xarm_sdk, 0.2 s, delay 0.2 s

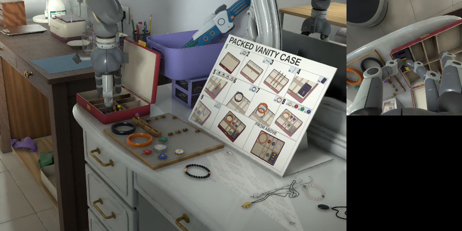R 521 327 69, 1 4 -100, 32 95 4, 7, tips 0 -17 175, 30 97 176, 0 14 177, -30 95 176. Camera 101 -1038 613, 39 83 -39, 91 -42 2
arm.set_servo_cartesian([521.2, 326.7, 69.1, 177.8, 0.0, 161.1])
arm.set_gripper_position(40)
arm.move_thumb(0.0, -16.6, 175.2)
arm.move_index(30.3, 96.8, 175.9)
arm.move_middle(0.0, 13.8, 177.2)
arm.move_ring(-30.3, 94.9, 175.9)

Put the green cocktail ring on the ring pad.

arm.set_servo_cartesian([520.7, 326.6, 63.0, 177.8, 0.0, 162.4])
arm.set_gripper_position(0)
arm.move_thumb(0.0, -10.6, 173.0)
arm.move_index(30.3, 96.4, 176.0)
arm.move_middle(0.0, 3.5, 173.2)
arm.move_ring(-30.3, 95.4, 175.9)
